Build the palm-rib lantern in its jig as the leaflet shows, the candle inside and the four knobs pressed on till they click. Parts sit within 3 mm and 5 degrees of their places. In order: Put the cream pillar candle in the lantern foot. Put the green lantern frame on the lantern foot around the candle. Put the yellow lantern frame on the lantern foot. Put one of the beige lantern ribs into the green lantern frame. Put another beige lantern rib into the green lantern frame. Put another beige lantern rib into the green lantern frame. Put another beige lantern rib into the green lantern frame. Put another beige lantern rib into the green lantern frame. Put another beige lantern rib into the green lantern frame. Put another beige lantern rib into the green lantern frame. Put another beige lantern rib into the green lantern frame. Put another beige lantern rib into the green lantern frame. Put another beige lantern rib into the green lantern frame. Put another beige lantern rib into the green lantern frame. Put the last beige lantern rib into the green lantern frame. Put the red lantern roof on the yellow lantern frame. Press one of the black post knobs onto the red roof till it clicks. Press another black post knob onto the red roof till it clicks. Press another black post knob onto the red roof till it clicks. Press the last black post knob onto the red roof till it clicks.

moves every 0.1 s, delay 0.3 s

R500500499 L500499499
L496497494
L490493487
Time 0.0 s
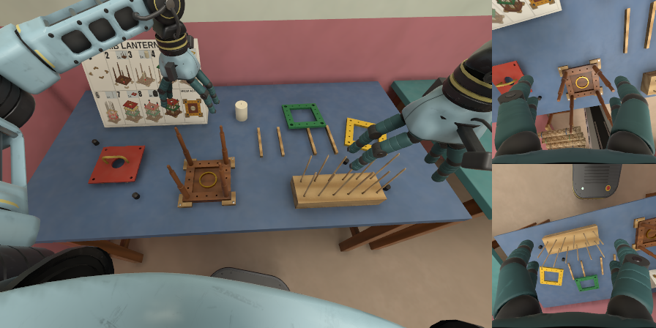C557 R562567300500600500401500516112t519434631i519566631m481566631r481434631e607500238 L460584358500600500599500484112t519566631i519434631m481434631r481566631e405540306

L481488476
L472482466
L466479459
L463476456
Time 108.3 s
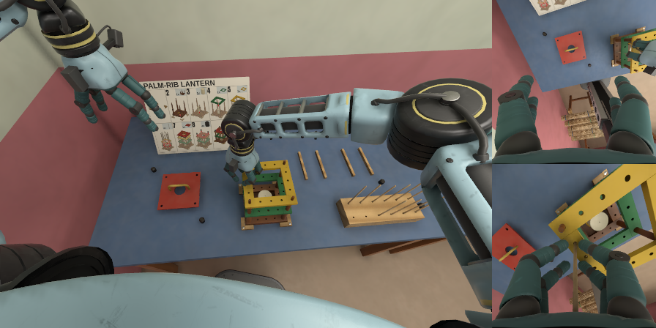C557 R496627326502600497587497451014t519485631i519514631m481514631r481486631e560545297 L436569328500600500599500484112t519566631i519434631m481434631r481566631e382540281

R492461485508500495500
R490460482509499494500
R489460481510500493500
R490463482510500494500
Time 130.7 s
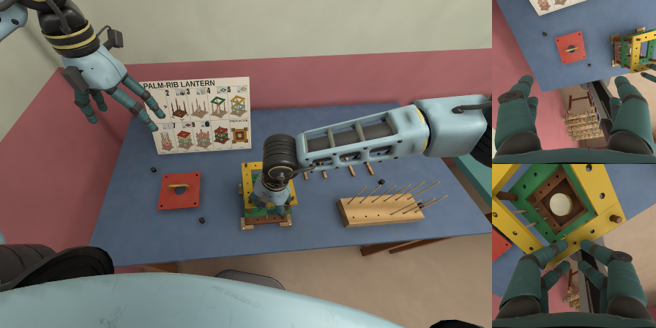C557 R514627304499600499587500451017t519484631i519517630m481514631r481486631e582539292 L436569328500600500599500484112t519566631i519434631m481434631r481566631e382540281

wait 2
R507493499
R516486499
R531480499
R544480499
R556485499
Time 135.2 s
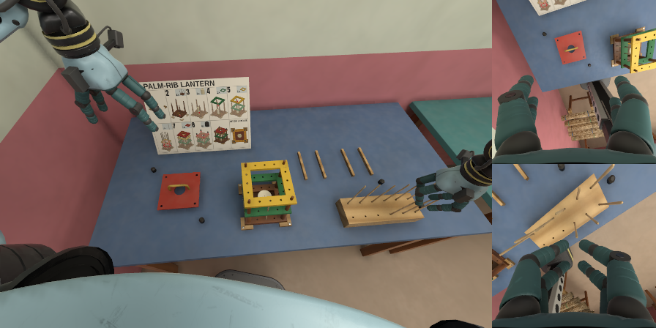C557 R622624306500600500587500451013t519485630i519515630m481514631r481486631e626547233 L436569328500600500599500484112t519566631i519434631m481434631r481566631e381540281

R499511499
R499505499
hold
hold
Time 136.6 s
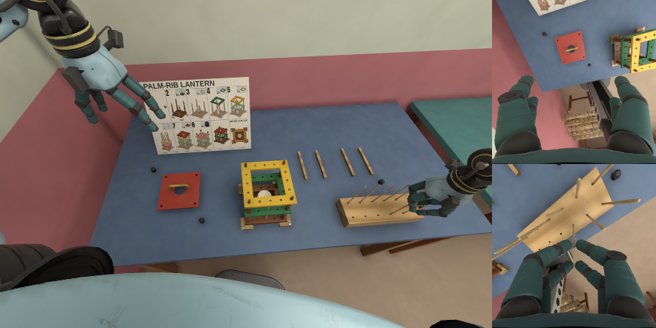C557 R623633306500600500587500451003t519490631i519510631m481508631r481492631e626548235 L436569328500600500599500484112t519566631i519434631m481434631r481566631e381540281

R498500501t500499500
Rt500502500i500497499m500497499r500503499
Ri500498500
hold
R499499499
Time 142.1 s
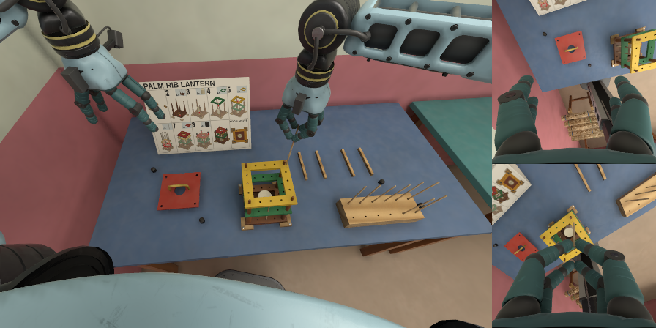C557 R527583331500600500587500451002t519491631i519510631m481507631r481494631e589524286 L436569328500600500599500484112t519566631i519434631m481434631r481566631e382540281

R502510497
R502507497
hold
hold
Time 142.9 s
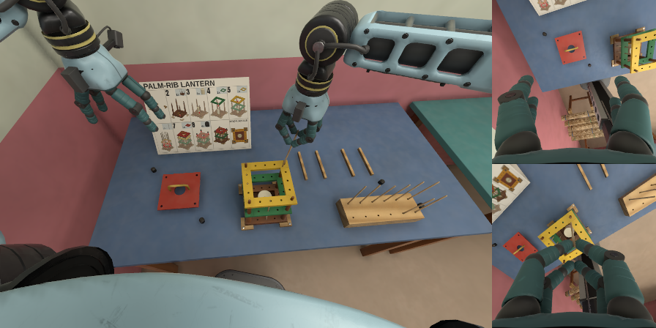C557 R527587330499600500587501451002t519491631i519510631m481507631r481494631e590526285 L436569328500600500599500484112t519566631i519434631m481434631r481566631e382540281

hold
R500499499499500498500
R499499499498500496500
R499499500497500495500
R499499500497500495500
R500499500498500496500
hold
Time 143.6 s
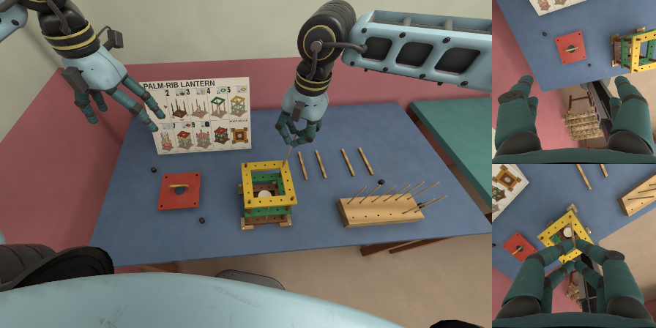C557 R527587330500600499587499451002t519491631i519510631m481507631r481494631e589526286 L436569328500600500599500484112t519566631i519434631m481434631r481566631e382540281

hold
hold
hold
hold
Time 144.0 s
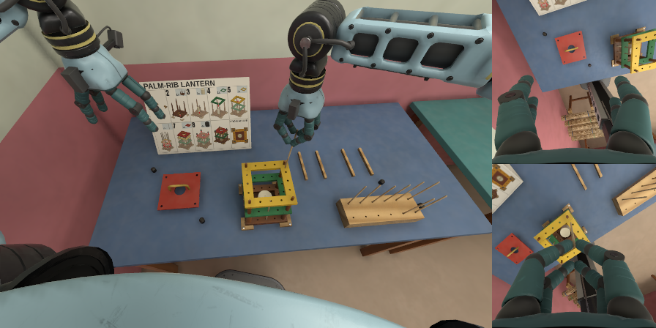C557 R527586331505600496587493451002t519491631i519510631m481507631r481494631e586525287 L436569328500600500599500484112t519566631i519434631m481434631r481566631e382540280

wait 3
R501500495
R502501492
R502502491
R502503492
R501506494
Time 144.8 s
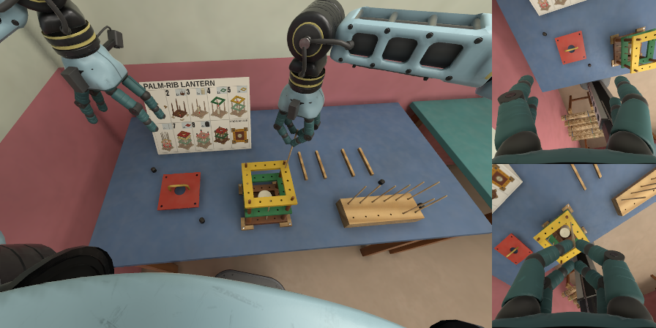C557 R527586330505600496587493451002t519491631i519510631m481507631r481494631e586525287 L436569328500600500599500484112t519566631i519434631m481434631r481566631e382540281

R501511496
R500526498
R501541499
R501549499
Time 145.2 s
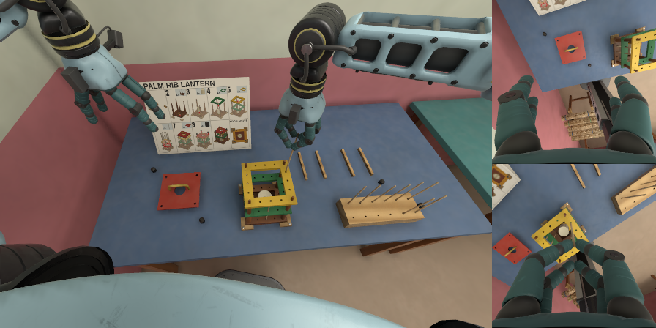C557 R527588328505600496587493451002t519491631i519510631m481507631r481494631e587526287 L436569328500600500599500484112t519566631i519434631m481434631r481566631e382540281

R501549499
R501541498
R501536498
R501540499e495515505
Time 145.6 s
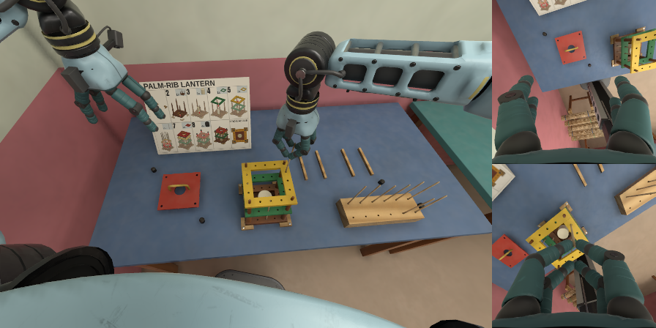C557 R527599328506600496587493451002t519491631i519510631m481507631r481494631e587530289 L436569328500600500599500484112t519566631i519434631m481434631r481566631e382540281

R501548499
R500548500
R500542499t500501500m500498499r500502499
R501527499t500501500i500499500m500499500r500501500
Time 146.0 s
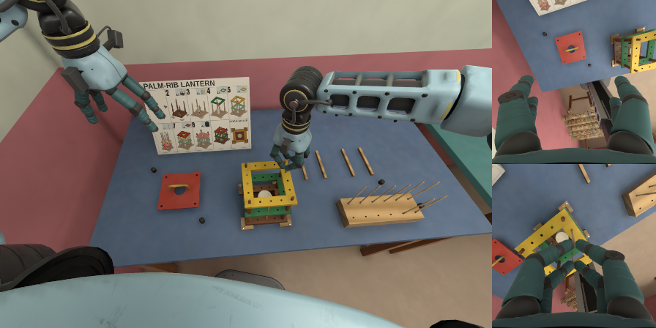C557 R527612328506600496587493451002t519491631i519510631m481507631r481494631e586536290 L436569328500600500599500484112t519566631i519434631m481434631r481566631e382540281

Rt500499500i500501500m500501500r500499500
Rt500497500i500503500m500503500r500497500
Rt500494500i500505500m500505500r500495500
hold
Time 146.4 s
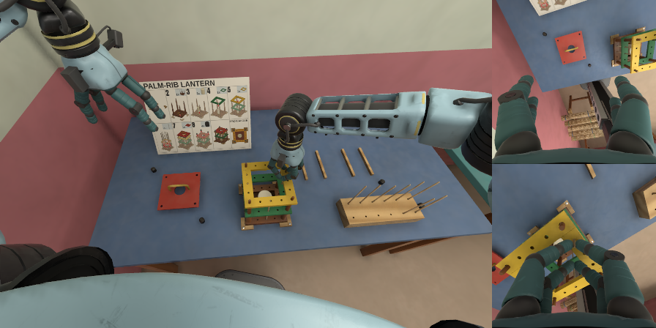C557 R527626328506600495587493451002t519491631i519510631m481507631r481494631e584543292 L436569328500600500599500484112t519566631i519434631m481434631r481566631e382540280

hold
Rt500496501m500502500r500498500
hold
hold
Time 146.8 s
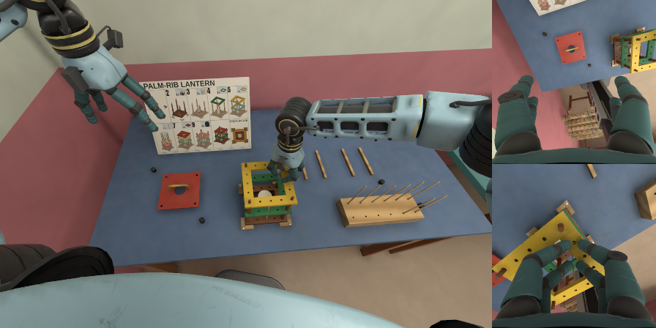C557 R527627328506600496587493451009t519488630i519514632m481511631r481490632e584543292 L436569328500600500599500484112t519566631i519434631m481434631r481566631e382540281

R507496497
R516493496t500497501
R531490493t500499500m500501500r500499500
R545489490500500501500t500501500r500498500
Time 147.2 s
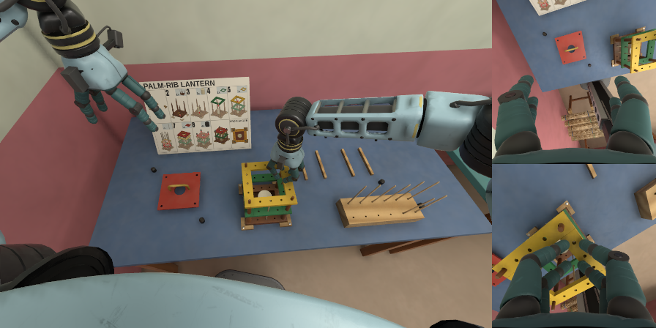C557 R527627328505600496587493451013t519486631i519515632m481513631r481488632e584543292 L436569328500600500599500484112t519566631i519434631m481434631r481566631e382540281

R557492486i500499500
R563495485500500501500
R567498484t500501500
R567499484500500501500
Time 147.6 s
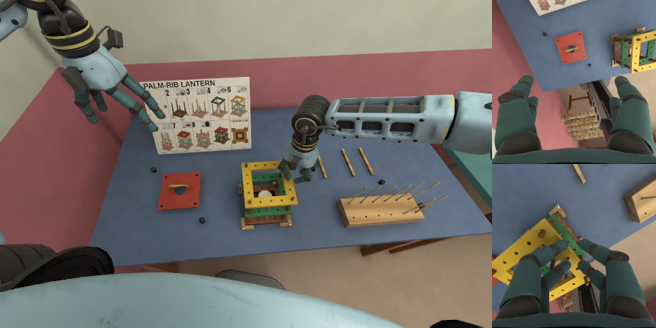C557 R537624326505600496587494451014t519485631i519515632m481514631r481487632e591541288 L436569328500600500599500484112t519566631i519434631m481434631r481566631e382540280

R568500484e539497457
R568500484501500501500
R568500485
R567500485
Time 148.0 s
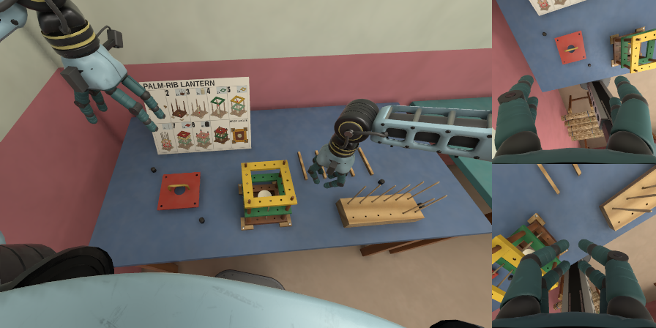C557 R558623322503600497587496451012t519486631i519514632m481514631r481486632e606540277 L436569328500600500599500484112t519566631i519434631m481434631r481566631e382540281

R567500485
R567500484500500500500
R567500484
R567499485501500500500
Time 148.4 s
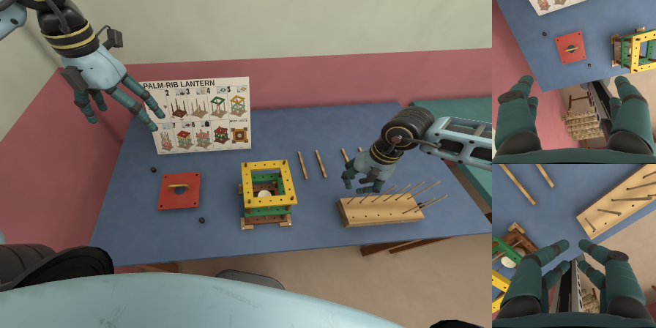C557 R580623318502600498587498451012t519486631i519514632m481514631r481486632e618540261 L436568328500600500599500484112t519566631i519434631m481434631r481566631e381540281

R567499485501500500500
R567499485
R567500484500500500500
R565500485500500500500
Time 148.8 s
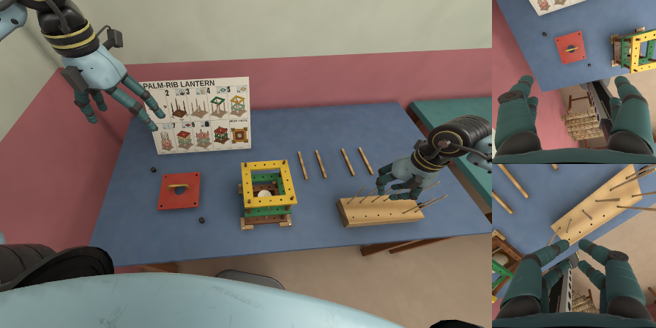C557 R602623313501600499587499451012t519486631i519514632m481514631r481486632e624543247 L436568328500600500599500484112t519566631i519434631m481434631r481566631e381540281

R556499487
R544499490501500500500
R527499493
hold
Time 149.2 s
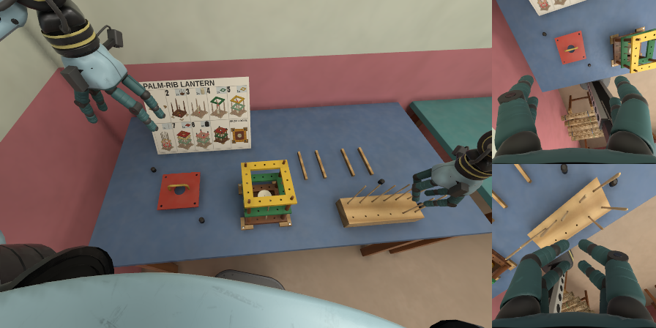C557 R624623309500600499587500451012t519486631i519514632m481514631r481486632e626546237 L436568328500600500599500484112t519566631i519434631m481434631r481566631e381540281

hold
hold
hold
hold
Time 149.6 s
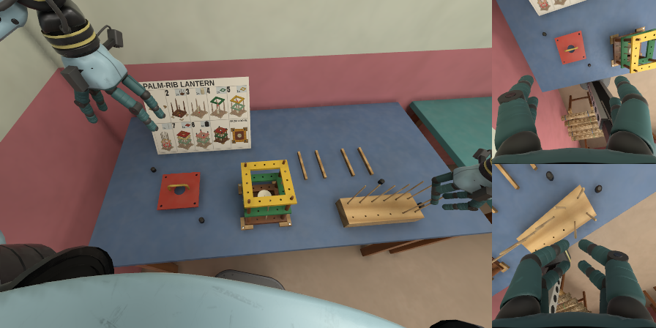C557 R633623307499600500587501451012t519486631i519514632m481514631r481486632e626547234 L436568328500600500599500484112t519566631i519434631m481434631r481566631e381540281

hold
R499499499
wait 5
R500509499
R500518498
R500523498
R500522498
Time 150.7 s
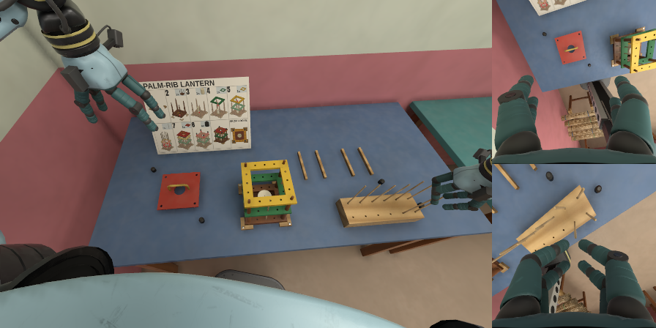C557 R633623307500600500587500451012t519486631i519514632m481514631r481486632e626547234 L436568328500600500599500484112t519566631i519434631m481434631r481566631e381540281

R500516499
R500511499
R499505499
hold
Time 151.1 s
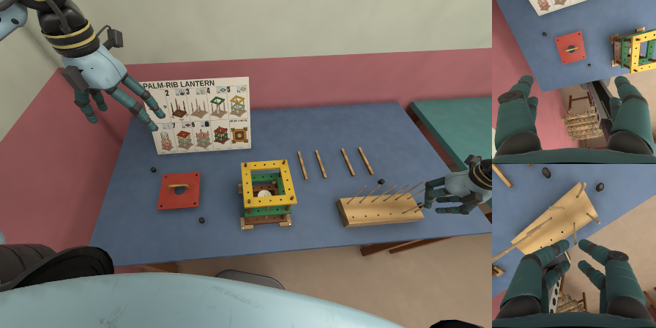C557 R633630307500600500587500451012t519486631i519514632m481514631r481486632e626548236 L436568328500600500599500484112t519566631i519434631m481434631r481566631e381540281

hold
hold
Rt500505500i500493500m500494500r500506500
hold
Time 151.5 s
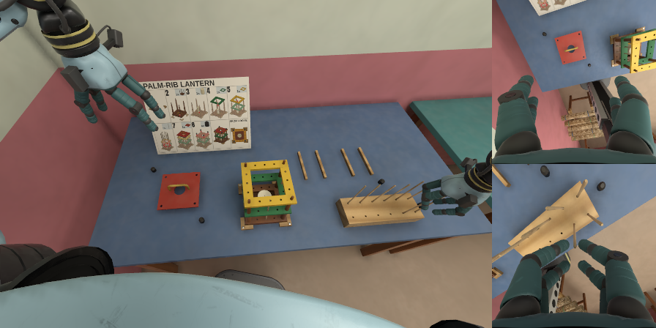C557 R633633307500600500587500451012t519486631i519514632m481514631r481486632e626548236 L436568328500600500599500484112t519566631i519434631m481434631r481566631e381540281

Rt500505500r500506500
Rt500505500i500494500m500494500r500506500
Rt500502499i500496498m500497499r500503499
Ri500496498
hold
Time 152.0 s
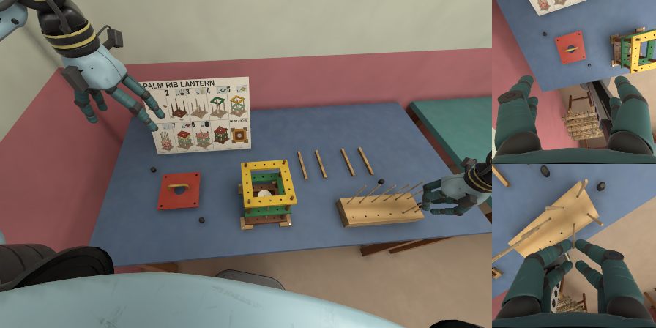C557 R633633307500600500587500451003t519490631i519509632m481509631r481491632e626548236 L436568328500600500599500484112t519566631i519434631m481434631r481566631e381540281

R500499500
R500499501
hold
hold
hold
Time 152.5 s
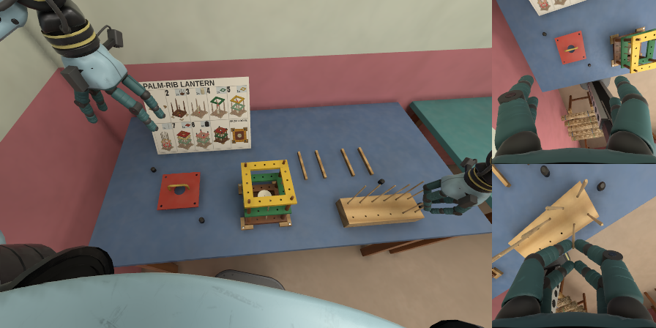C557 R633633307500600500587500451002t519490631i519508632m481507631r481493631e626548236 L436568328500600500599500484112t519566631i519434631m481434631r481566631e381540281

R500494500
R501487500
R501477500
R499469500
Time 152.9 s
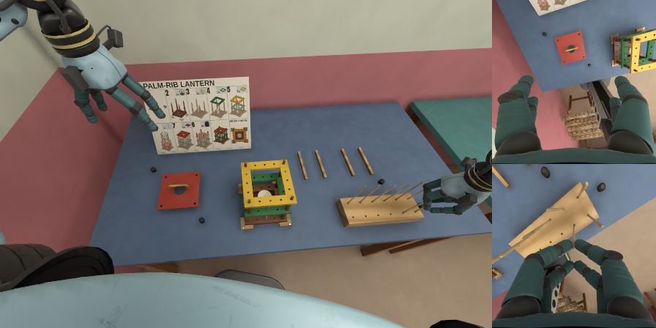C557 R633633307500600500587500451002t519490631i519508632m481507631r481493631e626548237 L436568328500600500599500484112t519566631i519434631m481434631r481566631e381540281

R491461500
R481455499
R465457499499501500500
R452462498
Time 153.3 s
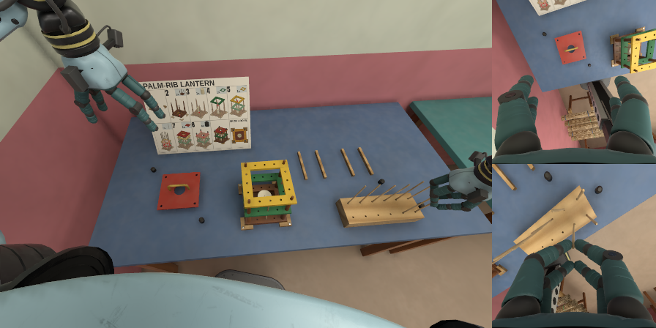C557 R633625308500600500587500451002t519490631i519508632m481507631r481493631e626547235 L436568328500600500599500484112t519566631i519434631m481434631r481566631e381540281

R442468499499502500500
R437471498
R434473498e498490512
R433473498500502501500e498488517
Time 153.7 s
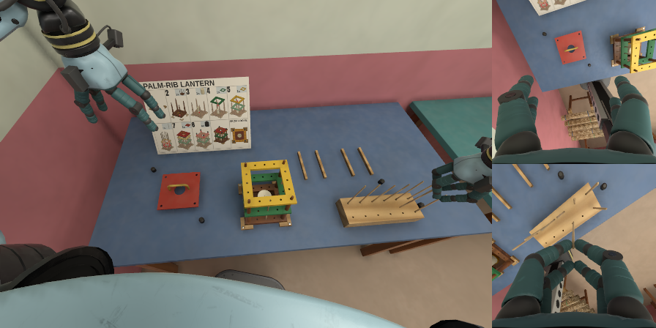C557 R622612308500600500587500450001t519490631i519508632m481507631r481493631e626546232 L436568328500600500599500484112t519566631i519434631m481434631r481566631e381540281

R433474498e497484521
R433474498
R433474498499501501500
R433474498499502501500
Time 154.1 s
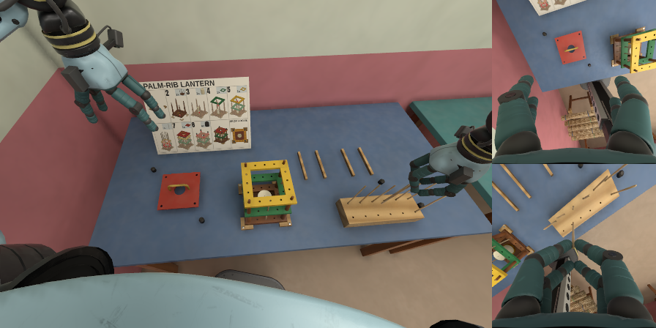C557 R601603308501600501586500448001t519490631i519508632m481507631r481493631e626544234 L436569328500600500599500484112t519566631i519434631m481434631r481566631e381540281

R433474498
R433474498
R433474498500501501500e480473541
R433474497500502501500
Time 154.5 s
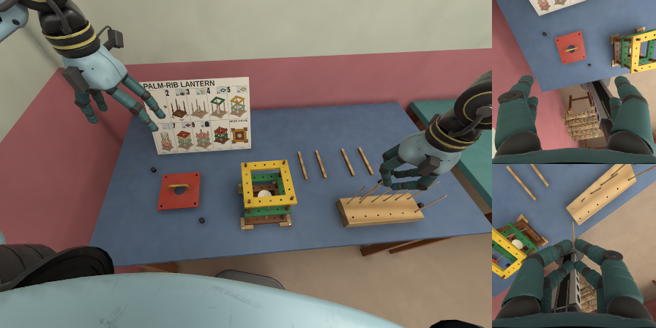C557 R580594307501600500585499447001t519490631i519508632m481507631r481493631e624538243 L436569328500600500599500484112t519566631i519434631m481434631r481566631e381540281

R433474497
R433475497
R433478498500502501500
R433483498e458477540
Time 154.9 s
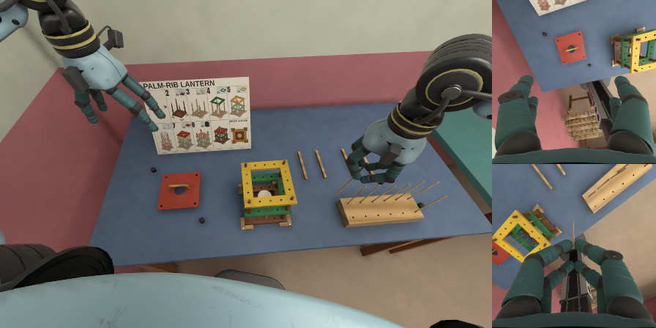C557 R558586307501600500584499446001t519490631i519508632m481507631r481493631e618530256 L436569328500600500599500484112t519566631i519434631m481434631r481566631e382540281

R438492498e458482536
R446502497499501502500e462488530
R461509497
R475512498
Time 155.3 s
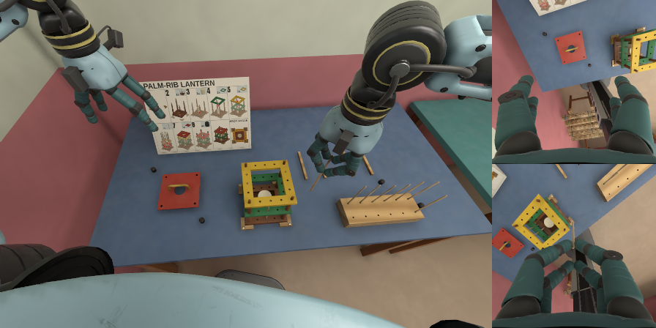C557 R537579306501600500583499444001t519490631i519508632m481507631r481493631e606522270 L436569328500600500599500484112t519566631i519434631m481434631r481566631e382540281

R488509498
hold
hold
hold
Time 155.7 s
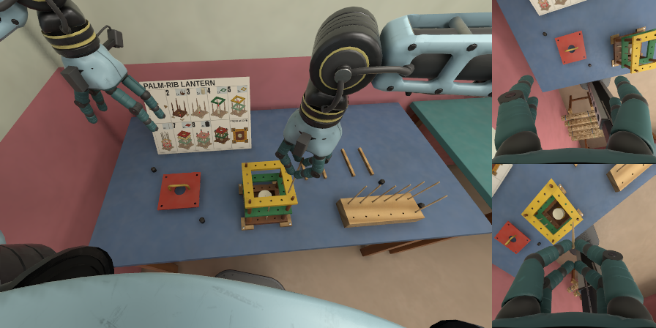C557 R525581306501600499582499443001t519490631i519508632m481507631r481493631e596518278 L436569328500600500599500484112t519566631i519434631m481434631r481566631e382540281

hold
hold
R501500499
R502500499
hold
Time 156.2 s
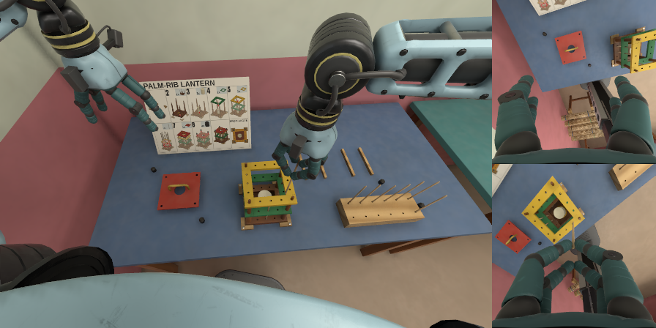C557 R524582306500600499582500443001t519490631i519508632m481507631r481493631e595519279 L436569328500600500599500484112t519566631i519434631m481434631r481566631e382540281

hold
hold
R501500498
hold
hold
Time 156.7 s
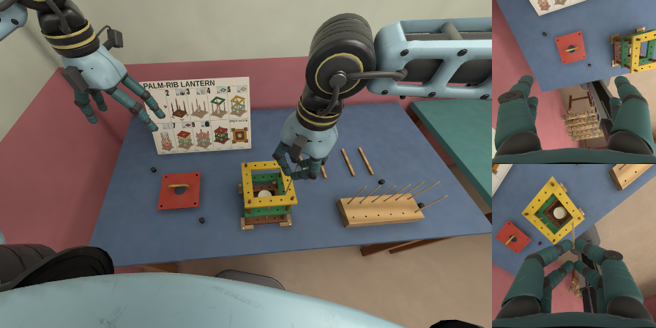C557 R524582306500600499582500443001t519490631i519508632m481507631r481493631e595519279 L436569328500600500599500484112t519566631i519434631m481434631r481566631e382540281

R501504498
R501509498499500500500
R501512497
R501512497498500500500
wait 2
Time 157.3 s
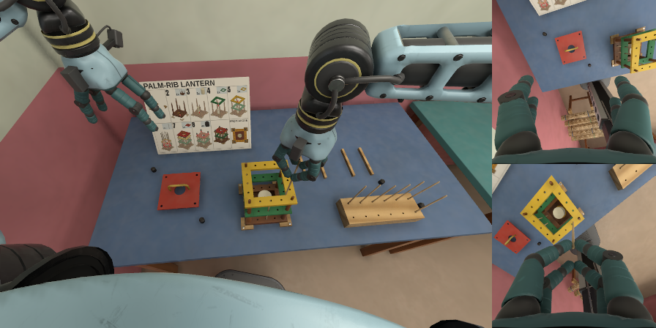C557 R524584306500600499582499443001t519490631i519508632m481507631r481493631e595519279 L436569328500600500599500484112t519566631i519434631m481434631r481566631e382540281

hold
hold
hold
R501500499
